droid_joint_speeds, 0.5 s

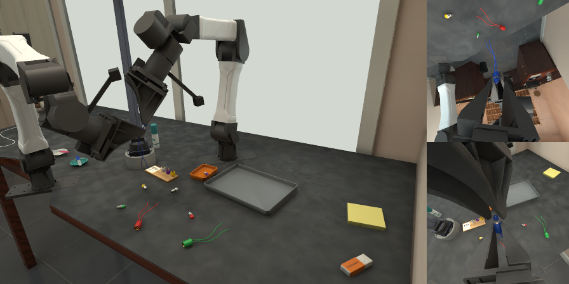R joints 31 9 96 62 38 103, 283 20 219, -29 74 -60, 92 39 4, 13. L joints 50 -15 100 51 81 -38, 276 39 240, 31 -63 -71, 94 9 34, 27. Camera 947 42 444, -90 21 -38, 25 97 -5

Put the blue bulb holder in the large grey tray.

[0.00, 0.00, 0.00, 0.00, 0.00, 0.00, 0.96, -0.37, 0.13, -0.14, 0.05, -0.24, 1.93, 0.65]
